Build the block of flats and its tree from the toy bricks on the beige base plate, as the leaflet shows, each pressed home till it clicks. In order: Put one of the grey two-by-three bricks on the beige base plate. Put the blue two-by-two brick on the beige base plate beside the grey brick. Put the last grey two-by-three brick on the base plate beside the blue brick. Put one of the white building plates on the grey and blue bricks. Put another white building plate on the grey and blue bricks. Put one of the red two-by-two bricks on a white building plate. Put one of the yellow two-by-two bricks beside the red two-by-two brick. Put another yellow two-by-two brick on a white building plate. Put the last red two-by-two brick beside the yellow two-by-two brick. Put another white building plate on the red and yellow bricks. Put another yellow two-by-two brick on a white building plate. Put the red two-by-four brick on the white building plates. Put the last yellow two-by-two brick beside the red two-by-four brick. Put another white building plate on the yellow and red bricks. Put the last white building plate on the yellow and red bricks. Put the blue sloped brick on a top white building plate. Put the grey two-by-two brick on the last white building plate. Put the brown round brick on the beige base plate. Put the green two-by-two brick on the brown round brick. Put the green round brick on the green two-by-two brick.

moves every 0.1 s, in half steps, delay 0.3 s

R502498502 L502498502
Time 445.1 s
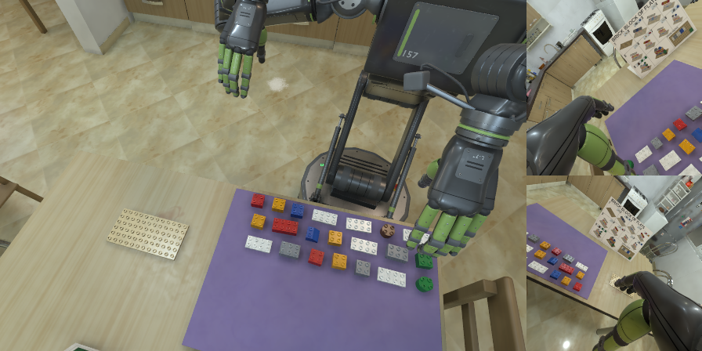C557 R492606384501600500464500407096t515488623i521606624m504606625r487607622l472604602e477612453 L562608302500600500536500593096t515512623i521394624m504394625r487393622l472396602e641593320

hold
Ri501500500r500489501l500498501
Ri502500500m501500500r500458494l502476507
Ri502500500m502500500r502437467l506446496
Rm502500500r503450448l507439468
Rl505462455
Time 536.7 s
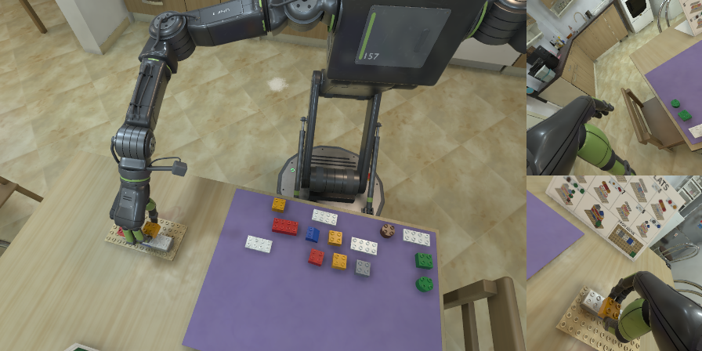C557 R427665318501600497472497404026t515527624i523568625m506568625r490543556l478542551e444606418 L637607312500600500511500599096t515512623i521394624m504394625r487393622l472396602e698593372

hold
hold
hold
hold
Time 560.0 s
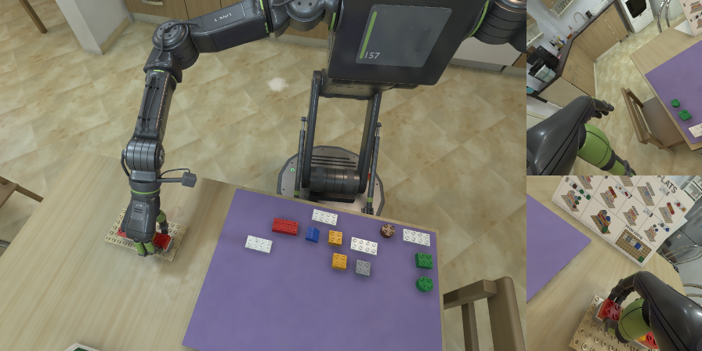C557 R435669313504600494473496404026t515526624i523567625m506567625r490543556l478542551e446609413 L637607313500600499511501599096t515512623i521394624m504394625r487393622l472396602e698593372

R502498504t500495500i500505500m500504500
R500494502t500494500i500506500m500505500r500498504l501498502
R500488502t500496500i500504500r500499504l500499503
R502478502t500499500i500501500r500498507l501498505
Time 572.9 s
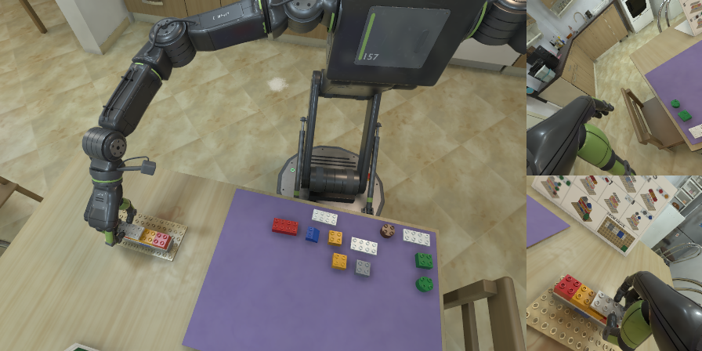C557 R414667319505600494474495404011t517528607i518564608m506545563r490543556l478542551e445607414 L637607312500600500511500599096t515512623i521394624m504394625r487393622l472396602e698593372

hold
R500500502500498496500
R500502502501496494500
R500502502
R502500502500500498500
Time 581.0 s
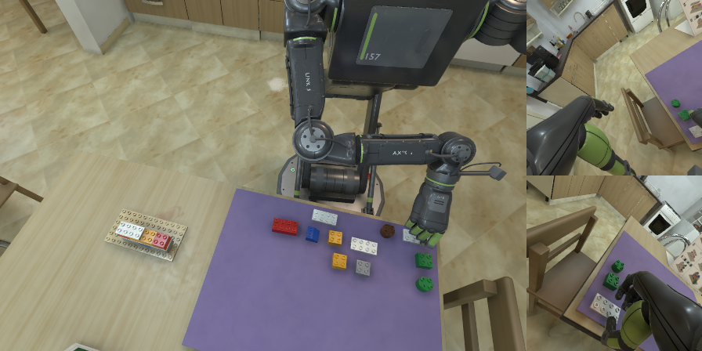C557 R596674320500600500474500403018t517524607i517569608m506543574r490540566l478539560e526633358 L637608312500600500511500599096t515512623i521394624m504394625r487393622l472396602e698593372

R494526499
R496518500t500506500i500494500
R498510502t500507500i500498500
R498504502t500504499i500496499m500500499r500500499l500500499
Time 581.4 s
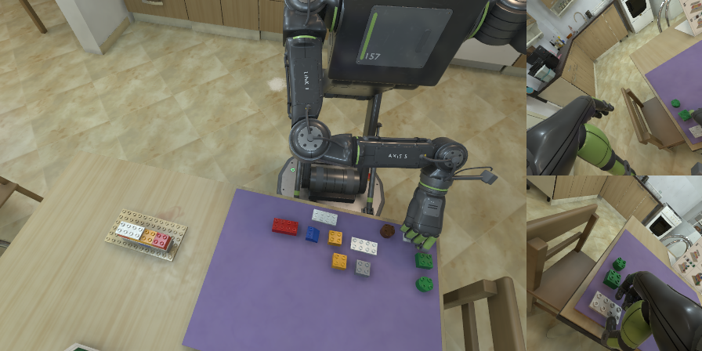C557 R594679319499600499476499403018t517524607i517569608m506543574r490540566l478539560e524631357 L637608312500600500511500599096t515512623i521394624m504394625r487393622l472396602e698593372

Rt500502498
R498504502t500505497i501493498m500500497r500500497l501501498
Rt501510496i502490496m500500497r500500497l501501497
Rm500500497r500500497
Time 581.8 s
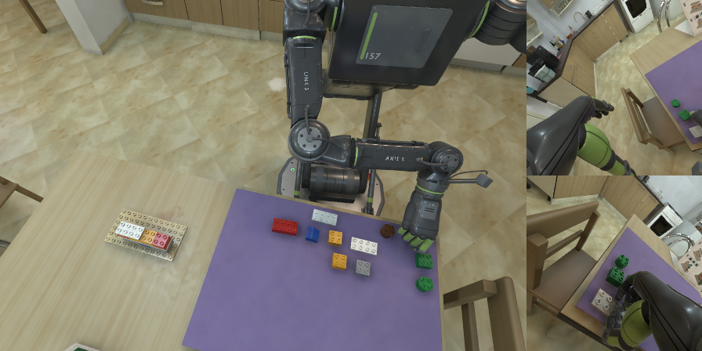C557 R593681319499600499476499403015t517526607i517568608m506543574r490540566l478539559e524632358 L637608312500600500511500599096t515512623i521394624m504394625r487393622l472396602e698593372

Ri502489496m500500497r500500497l500500498
Rm500500497r500500497l500500498
Rm500500497l500501498
R498500502m500500497r500501497l501501498
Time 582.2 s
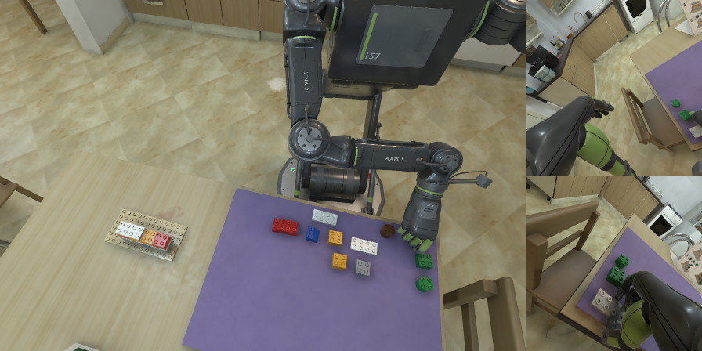C557 R593682319499600499476499403015t517526606i518567607m506543571r490540563l479540556e524633358 L637608312500600500511500599096t515512623i521394624m504394625r487393622l472396602e698593372

R498496502
R496484502m500500497r500501497l500501498
R478456503
R456436501t500510496m500501498r500501498l500501498
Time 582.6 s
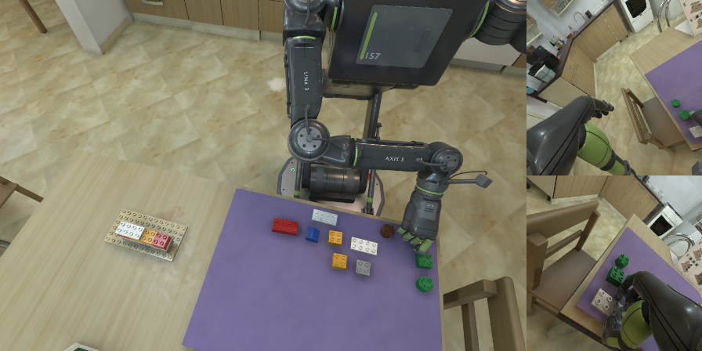C557 R593682319499600499476499403015t517525607i518567608m506544567r490541559l479541554e524633358 L637608312500600500511500599096t515512623i521394624m504394625r487393622l472396602e698593372

R427450498r500501499e431478492
R403476499500500498500m500501499r500501499l500500499e408486503
R393490498t501510496e399492516
R393492498e402490524
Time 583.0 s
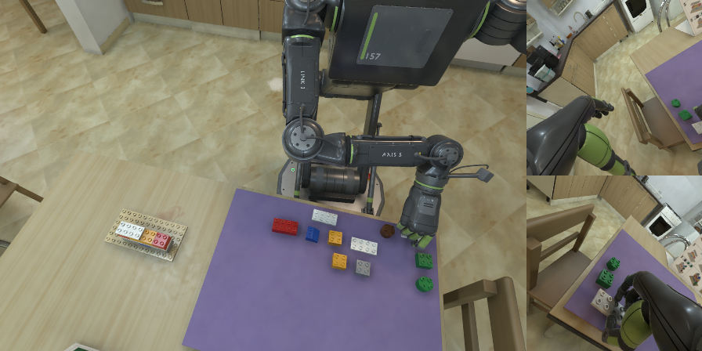C557 R589674319500600499476499403013t517526607i518565607m506544564r490542557l478542552e519630357 L638608312500600500511500599096t515512623i521394624m504394625r487393622l472396602e698593372

R393494498e403486530
R393494498500502500500e404484537
R395492498e409484545
R393492498e411478551
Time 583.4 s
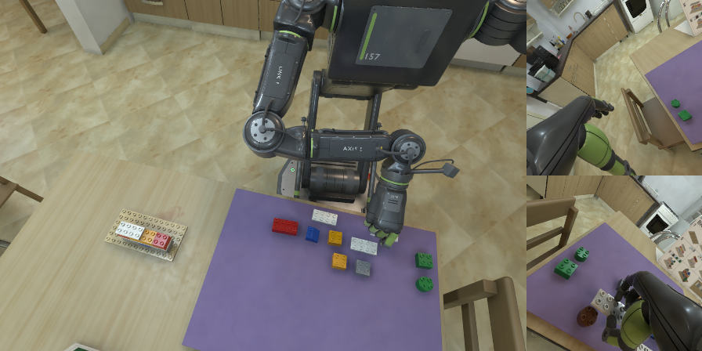C557 R567670318501600498476499403014t517527607i518565607m506545563r490543556l478542551e497627360 L637607312500600500511500599096t515512623i521394624m504394625r487393622l472396602e698593372

R393494500e412476557
R393492498500500498500e419472562
R393494498e425470565
R393494498e432468568
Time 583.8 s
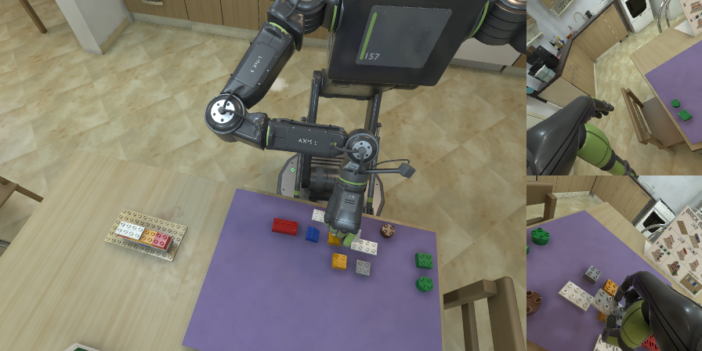C557 R543669317501600498476498403014t518527607i518566607m506545563r490543556l478542551e476623370 L637608312500600500511500599096t515512623i521394624m504394625r487393622l472396602e698593373

R395492498e440468570
R395492498e450470568
R393494498500502498500e456468568
R393494498e461466565
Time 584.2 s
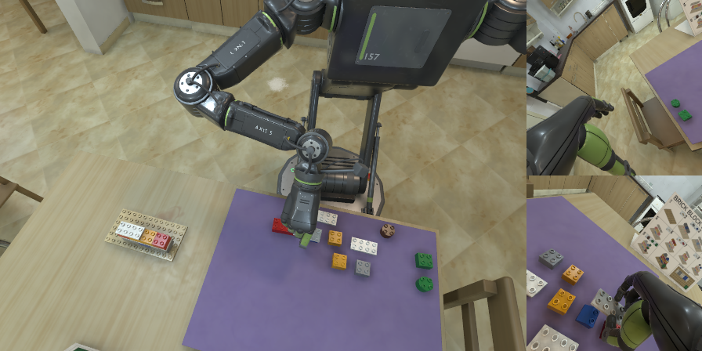C557 R517667317502600498476498403014t518527607i518566607m506545563r490543556l478542551e456615388 L637608312500600500511500599096t515512623i521394624m504394625r487393622l472396602e698593372

R395492498
R395494498
R395494498
R393494498
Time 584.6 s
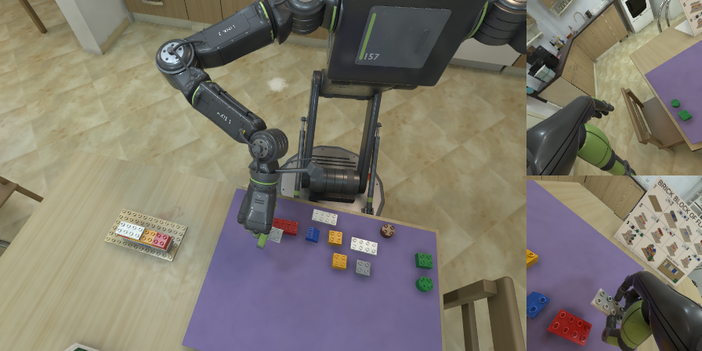C557 R496666316503600497475498403014t518527607i518566607m506545563r490543556l478542551e450610399 L637608312500600500511500599096t515512623i521394624m504394625r487393622l472396602e698593372

R393492498498500498500
R395492498
R395492498
R397492498500502500500
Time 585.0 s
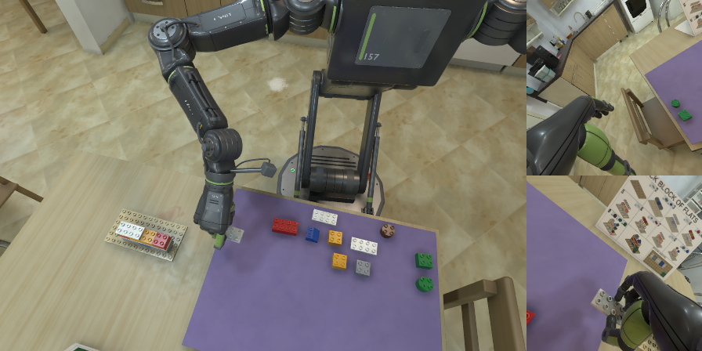C557 R472665316503600497475498403014t518527607i518566607m506545563r490543556l478542551e445604410 L637607312500600500511500599096t515512623i521394624m504394625r487393622l472396602e698593372

R397492498
R403494497
R425498499
R450502500500500500500
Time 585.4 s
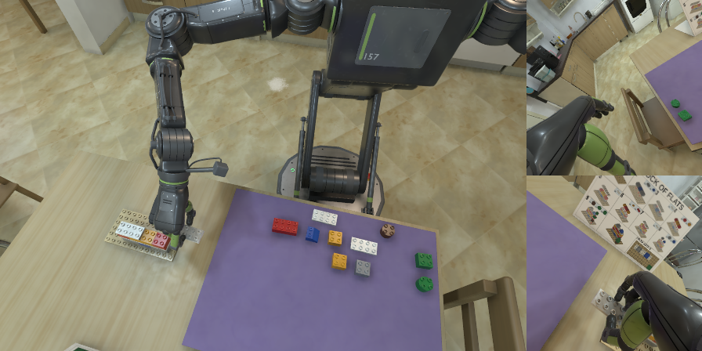C557 R446664315504600496474497403014t518527607i518566607m506545563r490543556l478542551e444602415 L637607312500600500511500599096t515512623i521394624m504394625r487393622l472396602e698594372

R474504501
R490504501e502498496
R498502502e500494498
hold
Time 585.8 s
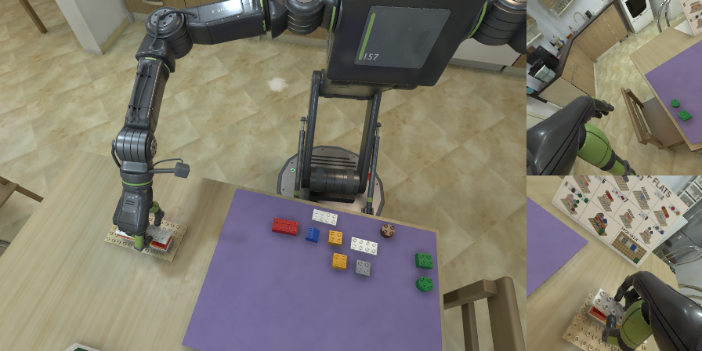C557 R432664315504600496474497403014t518527607i518566607m506545563r490543556l478542551e444602414 L637607312500600500511500599096t515512623i521394624m504394625r487393622l472396602e698594372

hold
hold
hold
hold
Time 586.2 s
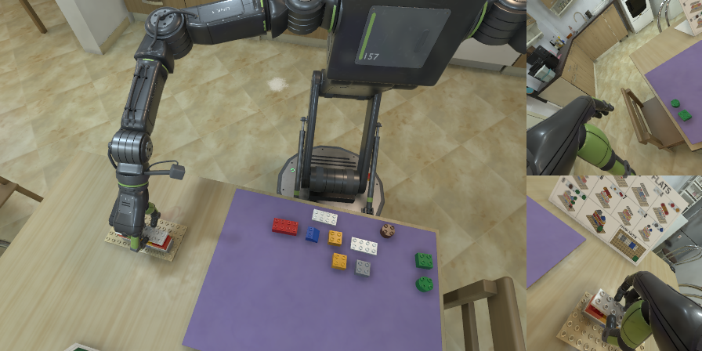C557 R430665315504600496474497403014t518527607i518566607m506545563r490543556l478542551e444602414 L637608312500600500511500599096t515512623i521394624m504394625r487393622l472396602e698594372

R504498502
R506496501
R504496502
hold
hold
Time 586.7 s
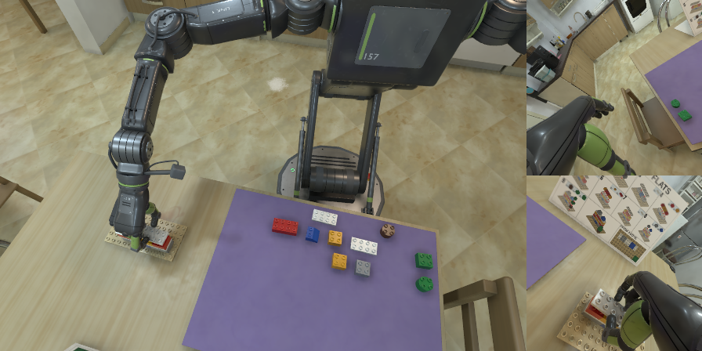C557 R431665314504600496474497404014t518527607i518566607m506545563r490543556l478542551e444602414 L637607312500600500511500599096t515512623i521394624m504394625r487393622l472396602e698593372

R496506500496494502500
R494514501495488505500
R494514503496492504500
R498508502
R500502502
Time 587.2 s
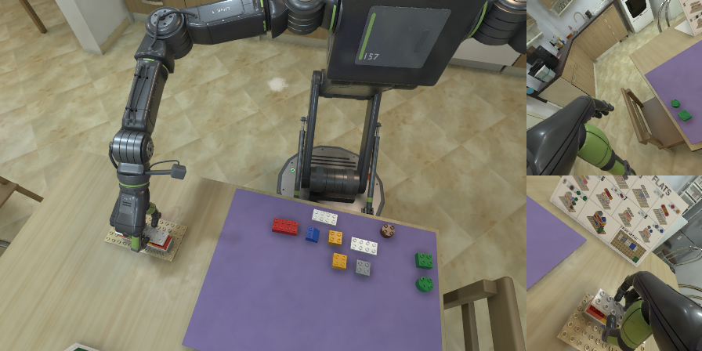C557 R430665314503600495476495403014t518527607i518566607m506545563r490543556l478542551e444602414 L637607312500600500511500599096t515512623i521394624m504394625r487393622l472396602e698593372

R500500502t500511495
R502498504
hold
R502498502
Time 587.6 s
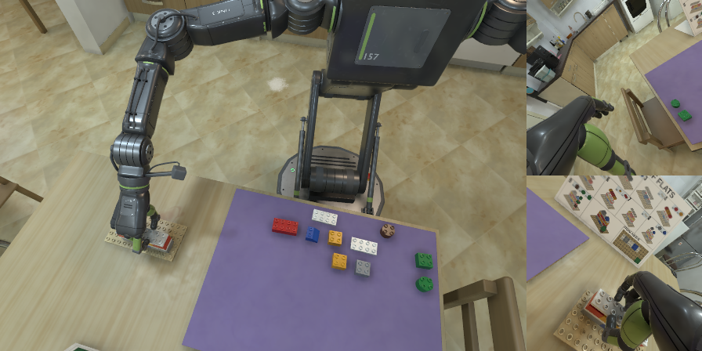C557 R429668314501600493479494402014t518527607i518566607m506545563r490543556l478542551e444603414 L637607312500600500511500599096t515512623i521394624m504394625r487393622l472396602e698593372

R500498498
R498498500
R498498504
R498500504
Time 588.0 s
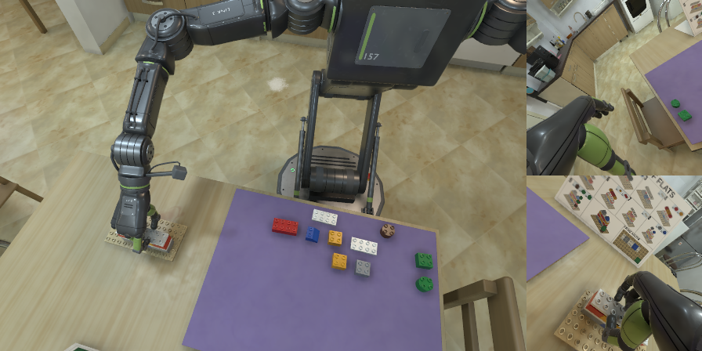C557 R429668314501600493479494402014t517527607i518566607m506545563r490543556l478542551e444602414 L637607312500600500511500599096t515512623i521394624m504394625r487393622l472396602e698593372

R502502502
R502508502
R502514502502498500500
R502520502
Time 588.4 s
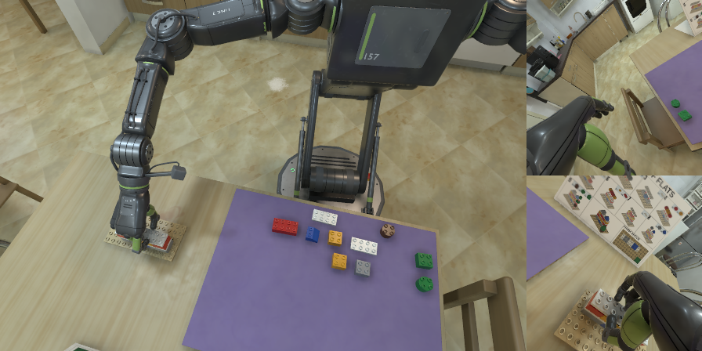C557 R429668314501600493479494402014t517527607i518566607m506545563r490543556l478542551e444603414 L637607312500600500511500599096t515512623i521394624m504394625r487393622l472396602e698593372

R502526502
R502530502
R504534502
R504540502
